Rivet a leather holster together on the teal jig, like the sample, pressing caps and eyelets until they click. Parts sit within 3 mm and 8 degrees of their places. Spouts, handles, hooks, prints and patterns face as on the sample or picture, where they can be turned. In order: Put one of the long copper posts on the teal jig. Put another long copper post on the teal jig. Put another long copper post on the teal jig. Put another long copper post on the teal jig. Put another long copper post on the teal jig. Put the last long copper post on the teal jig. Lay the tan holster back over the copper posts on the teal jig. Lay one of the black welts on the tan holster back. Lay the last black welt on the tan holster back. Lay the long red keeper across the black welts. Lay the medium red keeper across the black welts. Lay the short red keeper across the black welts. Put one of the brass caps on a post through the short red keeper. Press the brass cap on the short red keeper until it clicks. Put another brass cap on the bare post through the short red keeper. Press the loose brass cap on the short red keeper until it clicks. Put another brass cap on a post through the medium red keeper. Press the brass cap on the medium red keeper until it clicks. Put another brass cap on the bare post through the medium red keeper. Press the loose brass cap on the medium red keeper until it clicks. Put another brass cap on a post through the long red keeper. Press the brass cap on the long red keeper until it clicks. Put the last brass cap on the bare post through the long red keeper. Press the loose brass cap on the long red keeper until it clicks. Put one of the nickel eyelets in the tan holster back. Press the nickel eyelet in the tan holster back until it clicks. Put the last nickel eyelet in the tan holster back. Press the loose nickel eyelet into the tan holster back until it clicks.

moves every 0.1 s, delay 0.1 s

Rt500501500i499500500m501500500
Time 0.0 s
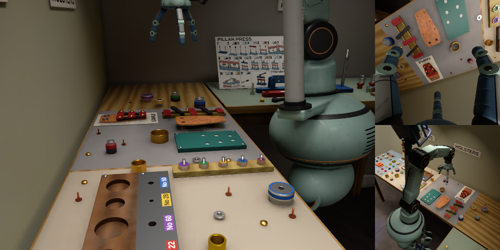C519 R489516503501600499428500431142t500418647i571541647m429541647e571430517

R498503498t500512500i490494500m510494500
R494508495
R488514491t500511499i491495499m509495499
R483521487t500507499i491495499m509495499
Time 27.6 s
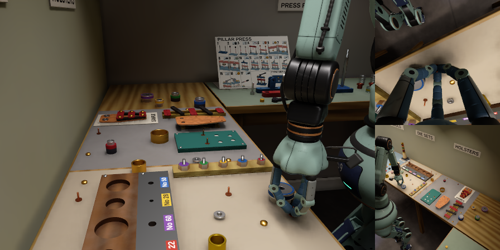C519 R550587380500600500426500433000t500491646i506504646m493504646e574444405

R498474510
R496472524
R493475538
R491484546
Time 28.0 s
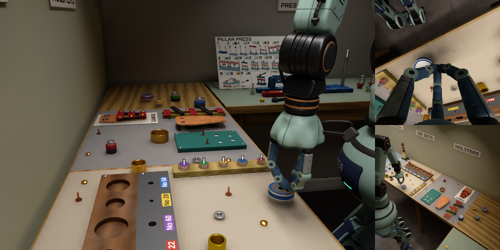C519 R548575390500600500426500433000t500491646i506504646m493504646e582437416

R491493551
R490498552
R490500553
R490501554501499500500
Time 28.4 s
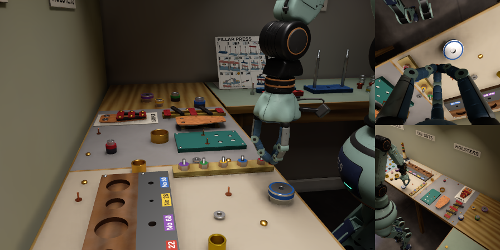C519 R544573412500600499426499433000t500491646i506504646m493504646e584434426

R490501552
R490500552
R490500553
R490501554
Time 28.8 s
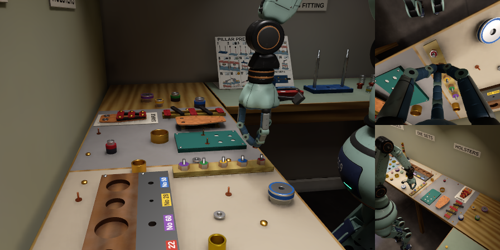C519 R539573436500600499426499432000t500491646i506504646m493504646e583435434

R490501553
R490501554
R490504553
R491511550
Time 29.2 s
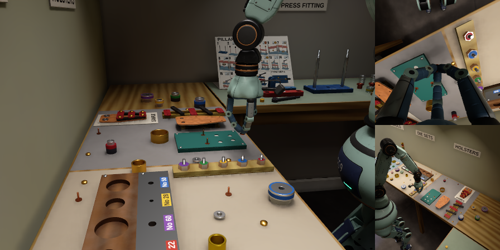C519 R535574459500600499426499432000t500491646i506504646m493504646e579438443

R492518543
R494522529
R497522514
R499515504501500500500
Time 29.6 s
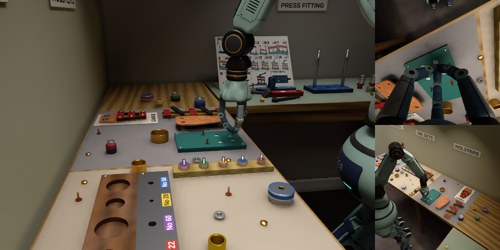C519 R532582472500600499426499432000t500491646i506504646m493504646e571444451

R500507501t500504498m504497498
R500503500
hold
hold
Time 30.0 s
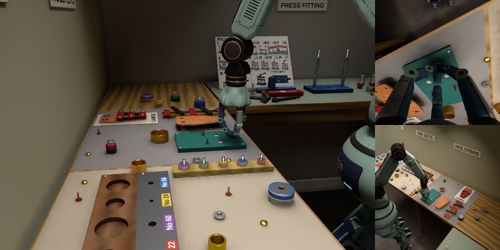C519 R532584472500600500426500432000t500491646i506504646m493504647e570446452

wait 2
R501502500
R501503500
R500503500
R500503500t500504497i496498498
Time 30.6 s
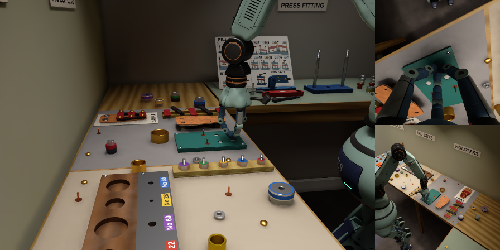C519 R533585472500600500426500432000t500491646i506504646m493504647e569446452

R500503500
Rt500503498i497498498m503497498
R500501500t500501500i499499499m501499499
Rt500499501i501500500m499501500
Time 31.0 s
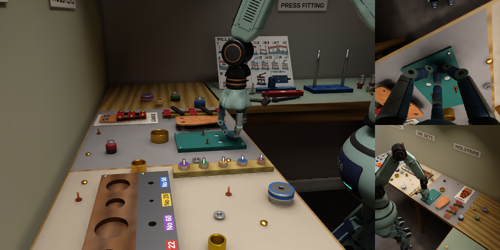C519 R532586472500600500426500432001t500491646i506504647m493504647e569447453

Rt500497501i503502500m497502500
Rt500495500i504503500m495503500
Rt500494500i506503500m495503500
Rt500497500i504502500
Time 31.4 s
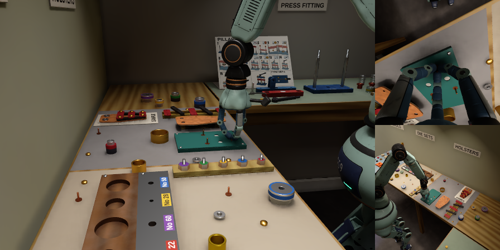C519 R533586472500600500426500432008t500487646i509506646m489506646e569447453

hold
hold
hold
R500494499t500499500i501500500
R500486497
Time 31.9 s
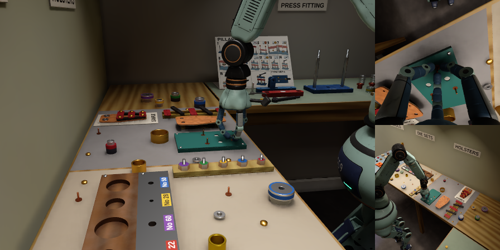C519 R533586472500600500426500432014t500485647i513507646m486507647e569446452

R498479489
R496476478
R493480465
R492488455
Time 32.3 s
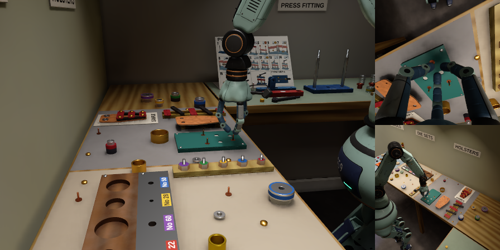C519 R531577465500600500426500432015t500484647i513507646m486507647e575440445

R491496451
R491499450
R491500450
R491500450
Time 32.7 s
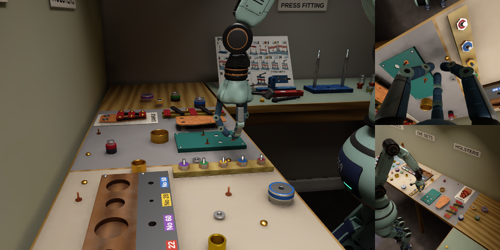C519 R528575443500600501426500433015t500484647i513507646m486507647e575439436

R491500450
R491500449
R491501449
R491503450
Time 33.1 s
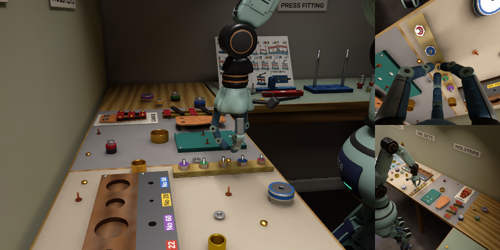C519 R524575421500600501426501433015t500484647i513507646m486507647e573441427

R492507453
R492512458
R495517471
R498518486
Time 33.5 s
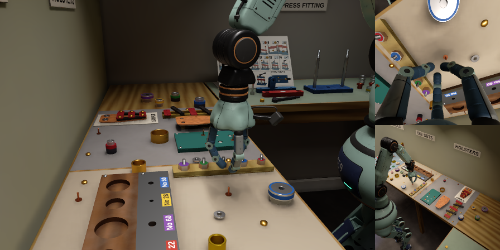C519 R521579401500600501426501432015t500484647i513507646m486507647e567446418

R499512495
R499506499
hold
hold
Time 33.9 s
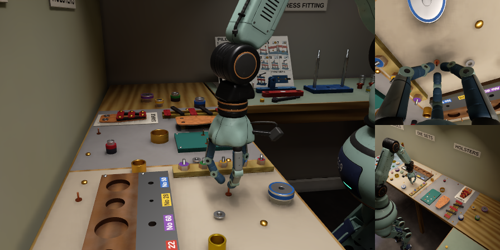C519 R521583399500600500426500433015t500484647i513507646m486507647e565448417

hold
hold
R501505501
R502509501
R501512501
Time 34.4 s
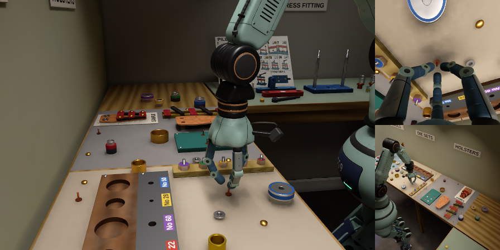C519 R521585399500600500426500432015t500484647i513507646m486507647e564449417

R500511500t500505500i496498500m505498500
R500507500
R500503500t500505500i496498500m505498500
Rt500505500i495498500m505497500
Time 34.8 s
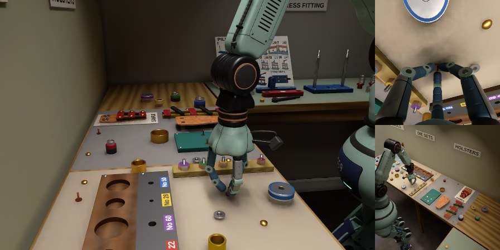C519 R521589399500600500426500432007t500488647i511506647m490506647e562451416

Rt500505500i496498500m505497500
Rt500505500i496498500m505497500
Rt500502499i498498498m503498498
Rt500504497i494496496m506496495
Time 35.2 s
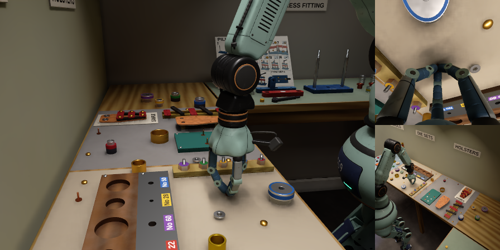C519 R521589399500600500426500432001t500492647i508505648m493504648e562451416

R500501500
hold
Ri494497497m505497497
R500499500
